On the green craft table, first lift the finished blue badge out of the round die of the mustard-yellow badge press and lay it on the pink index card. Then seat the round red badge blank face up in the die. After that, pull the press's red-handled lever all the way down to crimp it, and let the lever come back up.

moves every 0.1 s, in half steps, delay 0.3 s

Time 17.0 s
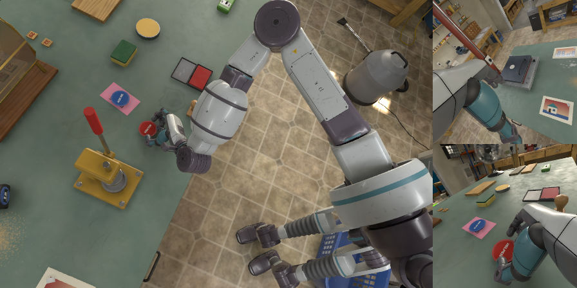C566 R494741352430570516522500598033t524521638i523595640m508554593e573636388 L475600186500600500592500538119t522514652i530370654m506370654e573622152

R496508500
R494508501
R494508501
R497508502
R497508502
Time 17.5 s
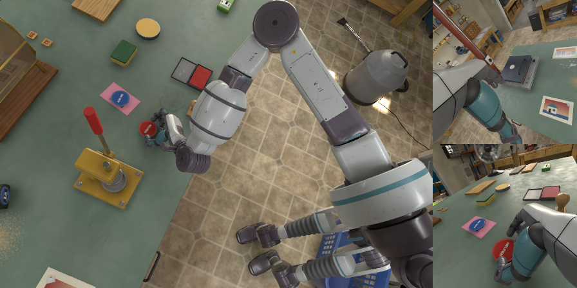C566 R494742352430570516522500598033t524521638i523595640m508554593e572636388 L475600186500600500593500538119t522514652i530370654m506370654e573622152

R498508501
R500510500
R500510500
R498510501
R500510500
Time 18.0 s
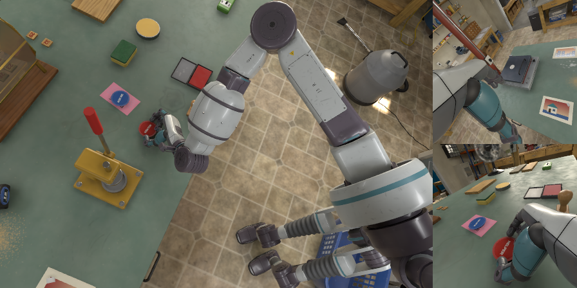C566 R493744353430570515522500598033t524521638i523595640m508554593e571636387 L475600186500600500593500538119t522514652i530370654m506370654e573622152

R500500500
hold
hold
hold
hold
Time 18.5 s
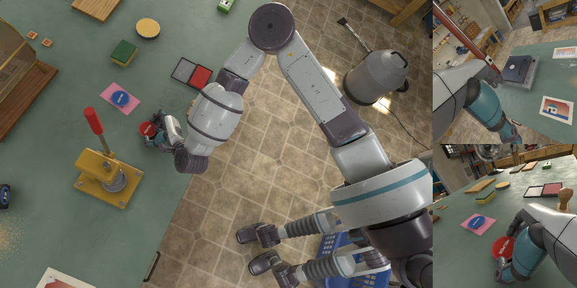C566 R493746353430570516522500598033t524521638i523595640m508554593e569636386 L475600186500600500593500538119t522514652i530370654m506370654e573622152

hold
Rt500500499i500500499
R500504500t500504495i501497495
R500508500t500505495i501496495
R500508500i501496497
Rt500500502i500499501
Rt499501502i500497501m500500497
Rm500499496
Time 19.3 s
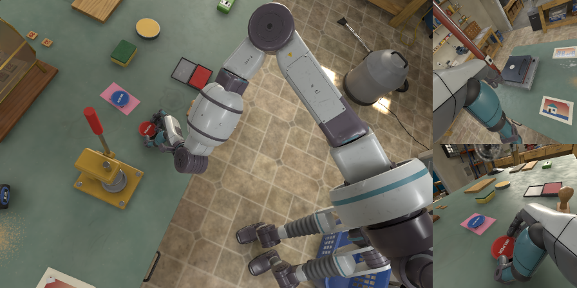C566 R493746353430570515522500598030t524524635i524593636m508554593e569636386 L475600186500600500593500538119t522514652i530370654m506370654e573622152

R500498500t499503499i500496499m500500496
R500492500t500503499i500497499m500500496
R500486500m500500496
R500478500m500500496
R500470500m500500496
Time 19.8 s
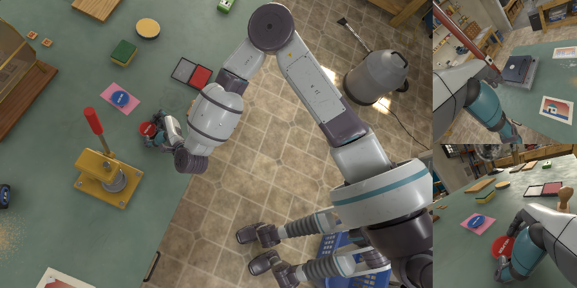C566 R493746353430570515522500598029t524523636i524592637m508554589e569636386 L475600186500600500593500538119t522514652i530370654m506370654e573622152

R500464500
R500460500m500501497
R500462500
R500474500
hold
